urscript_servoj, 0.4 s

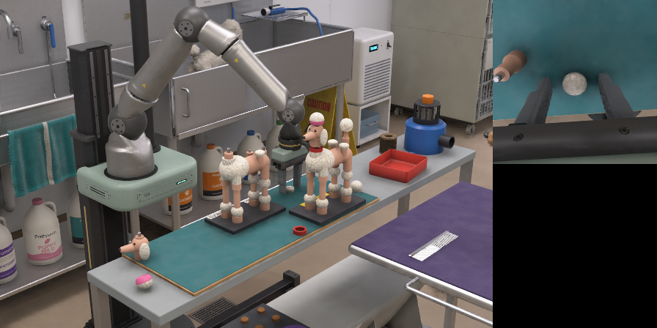R joints -22 31 5 104 -4 45 29, 499 219 28, 0 0 -100, 0 -100 0, 52. Torso joints 484. Base. Camera 1759 -1241 867, -65 66 -37, 72 70 -1
servoj([-0.3776, 0.5440, 0.0872, 1.8177, -0.0654, 0.7855, 0.5011])
rq_move(135)
set_torso([0.484])
set_base([0.000, 0.000, 0.0000])

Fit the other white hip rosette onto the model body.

servoj([-0.3782, 0.5490, 0.0865, 1.8203, -0.0662, 0.7771, 0.5016])
